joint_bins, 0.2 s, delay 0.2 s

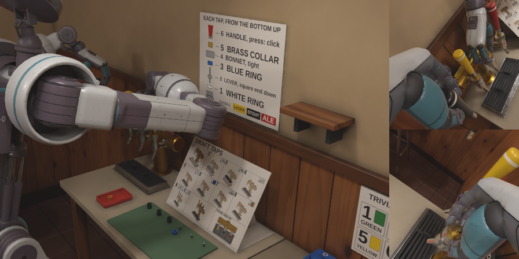R joints 86 17 -82 92 82 -60 -14, 616 202 249, 0 -5 -100, 7 100 -5, 27, tips 17 36 152, 35 82 154, 8 84 154. L joints 28 70 3 114 90 -80 -18, 559 441 406, 0 0 -100, -73 68 0, 20, tips 22 -38 153, 33 -79 154, 9 -77 153. Torso joints 542. Camera -506 -1230 947, 66 65 -37, 70 -71 0

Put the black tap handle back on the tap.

128 127 128 126 132 126 119 62 128 127 128 128 129 128 128 129 128 128 128 128 128 128 128 128 10 128 128 128 128 128 128 128 128 128 128
